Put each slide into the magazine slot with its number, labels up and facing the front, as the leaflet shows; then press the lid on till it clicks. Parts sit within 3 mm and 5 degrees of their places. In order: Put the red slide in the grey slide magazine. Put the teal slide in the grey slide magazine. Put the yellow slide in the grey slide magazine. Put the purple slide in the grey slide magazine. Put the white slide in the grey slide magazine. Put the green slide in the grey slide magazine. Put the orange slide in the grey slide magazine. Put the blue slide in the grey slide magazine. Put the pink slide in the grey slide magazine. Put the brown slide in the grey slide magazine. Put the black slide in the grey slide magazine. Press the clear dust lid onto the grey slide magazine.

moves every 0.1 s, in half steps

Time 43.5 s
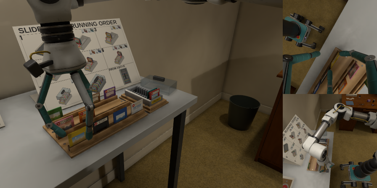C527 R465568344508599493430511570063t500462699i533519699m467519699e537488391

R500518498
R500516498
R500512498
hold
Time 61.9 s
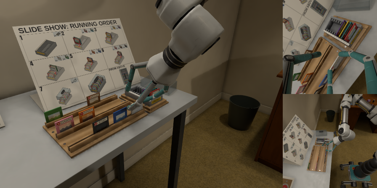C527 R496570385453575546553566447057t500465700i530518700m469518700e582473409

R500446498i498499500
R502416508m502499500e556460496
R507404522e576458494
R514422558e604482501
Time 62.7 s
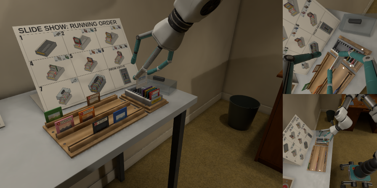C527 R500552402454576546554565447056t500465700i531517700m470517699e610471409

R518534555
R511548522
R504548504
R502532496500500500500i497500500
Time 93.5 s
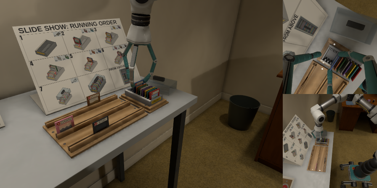C527 R496568418492599509571512430056t500466700i530517699m470517699e588475410

R500516498
hold
hold
Rm504499499
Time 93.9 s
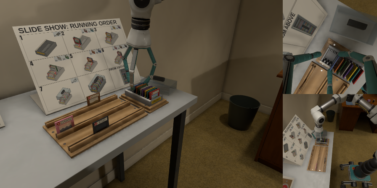C527 R496571418492599509571512430056t500466700i530517699m470517699e588476410

hold
Rt500497500i498500500m502501500
Rt500496500i500501500m500502500
Ri501502500m499502500
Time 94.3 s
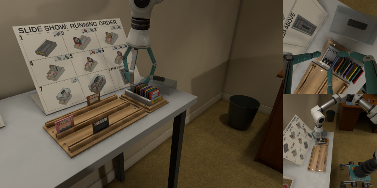C527 R496571418492599509571512430058t500463700i530517700m470518699e588476410

hold
Ri501502500
Ri502501500m499500500
Ri502500500m498500500
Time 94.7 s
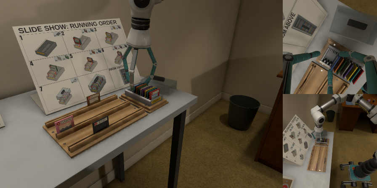C527 R496571418492599509571512430062t500462700i532520700m469519699e588476410

hold
hold
R500474496
R498452492502500500500
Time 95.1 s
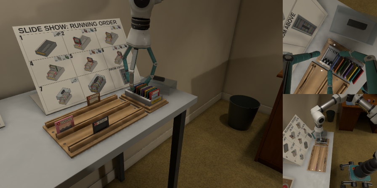C527 R496571418492599509571512430063t500462700i533519700m467519699e588475410

R483440467506500506500
R466446439512500510500e488460486
R449464410517500517500
R439482394521500521500
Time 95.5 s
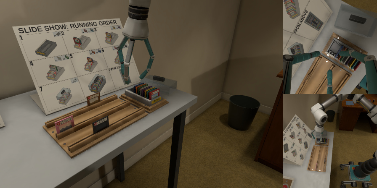C527 R491561410486598515570520431063t500462700i533519700m467519699e587469408

R436494388521500523500
R434496388521500523500
R434498388521500523500e419460461
R434498386521500523500
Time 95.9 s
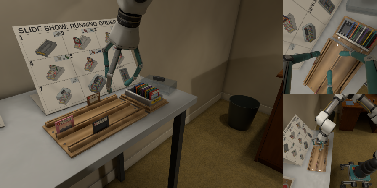C527 R478561392473592528566538435063t500462700i533519700m467519699e574462402

R434498386521500523500
R436500386521500523500
R436500388521500525500e390476426
R436500390521500525500e387484416
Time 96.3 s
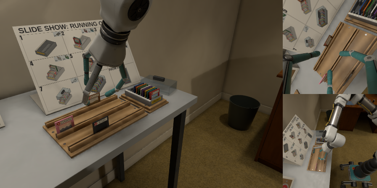C527 R467560376463585538560553440063t500462700i533519700m467519699e555456391

R436500392521500523500e387490408
R437504400521500521500e393502408
R450518430515500517500e418514431
R465528465
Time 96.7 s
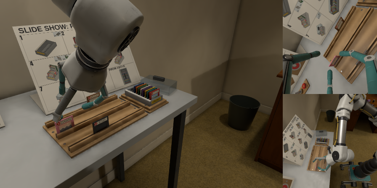C527 R454561357452572549551569449063t500462700i533519700m467519699e536455375

R482522489
hold
hold
hold
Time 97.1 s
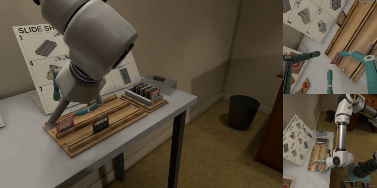C527 R451564356450571550550570450063t500462700i533519700m467519699e533457374

R490506510
R477512521
R475518523502500500500
R481518517
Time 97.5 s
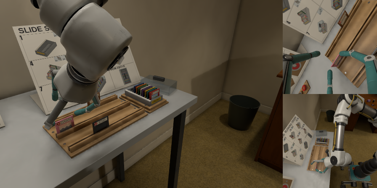C527 R449566360450571550550570450063t500462700i533519700m467519699e533459375

R492520506
R498518500
R500514498
R500506498
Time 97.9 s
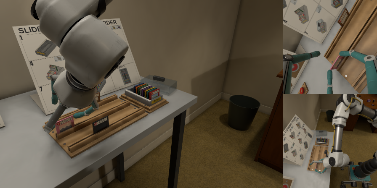C527 R448569361450571550550571450063t500462700i533519700m467519699e531462375

hold
Rt500503500i498498500m502499500
Ri497498500m503498500
Rt500507499i491495499m509495499
Rt500501500i499500500m501500500
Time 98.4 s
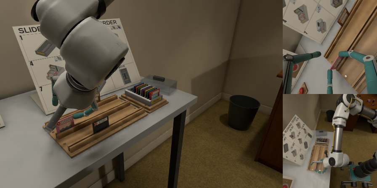C527 R447569361450571550550571450056t500465699i530517700m470517699e531462375

Rt500501500i499500500m501500500
Rt500498500i500501500
hold
Ri499500500
Rm502500500
hold
R500494498
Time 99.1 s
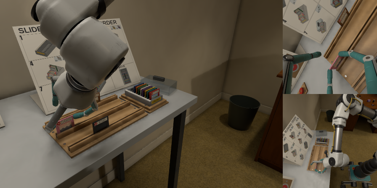C527 R448569361450571550550571450057t500465699i531517700m470518699e531462375

R500472498i498500499e510484500
R502446498m502499500e524464503
R508416506e542450509
R517402519i498500500e559444520
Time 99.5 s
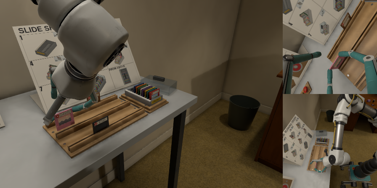C527 R448562361450571550550571450057t500465699i531517699m470517700e535457375

R540422547i497500500e577454541
R562456574e590470559
R577484593m503499500e600486569
R581496599500500500500e604496569
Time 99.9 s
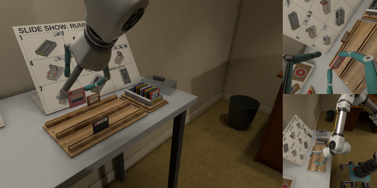C527 R457552373450571550550571450057t500465699i530518699m470517700e550450384

R583496601e612498566
R583496599i497499500e616502562
R583496599e626524568
R583498599m503500499e634546572
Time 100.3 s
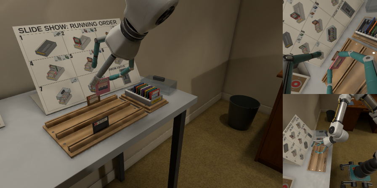C527 R472552391450570550550571450056t500465699i530518700m470517700e570451395

R583500599e646570575
R583498601502500500500e648572561
R581498597e650580549
R577500593e643574533
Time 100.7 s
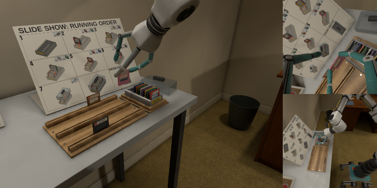C527 R486552409449570550550571451056t500465699i530517700m470517699e596463406

R562518568i496499500e607574524
R543534543e566564516
R521546517e528550513
R508548504
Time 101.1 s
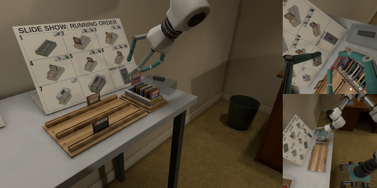C527 R495557419450570550550571451056t500465699i530517700m470517699e610474410

R502532496m504500500
Ri497499499
R502502496
hold
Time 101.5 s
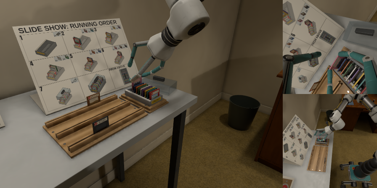C527 R495561419450570550550571451056t500465699i530517700m470518700e609476410

hold
Rm504499499
R498498496i496500499
R498500496
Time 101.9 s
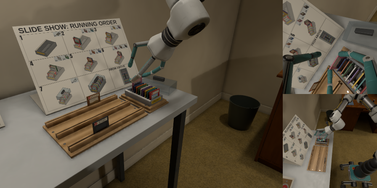C527 R496562419450570550550571451056t500465699i530517700m470517700e609476410

R498506496
R500510496
R500514496
R500518496
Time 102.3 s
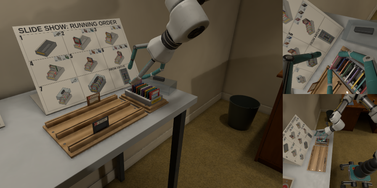C527 R495563419450570550550571451056t500465699i530517699m470517700e608477411

R500522496
R500524498m504499499
R500522498
R500514498
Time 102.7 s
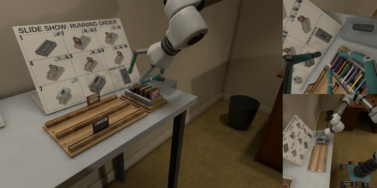C527 R495568419450570550550571451056t500465699i530517699m470517699e607479411

hold
hold
hold
Rt500496500i499502499m500501499
Ri500502499m499502499
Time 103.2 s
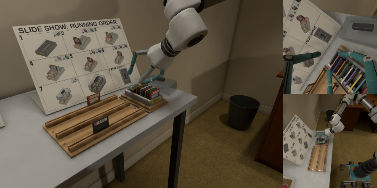C527 R495569419450570550550571451059t500463699i530518699m470518699e607480411

Rm499502500
Ri501501500m499501500
Rm499501501
Ri502500501m499500501
Ri502500501
Rm499499500
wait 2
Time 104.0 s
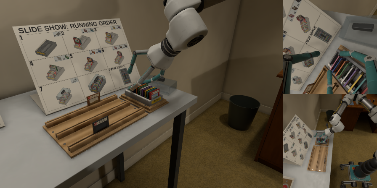C527 R495569419450570550550571451064t500462699i533520700m467519700e607480411

R500476496e510488496
R496454492e512480494
R475442475e484470493
R451448454e448468494
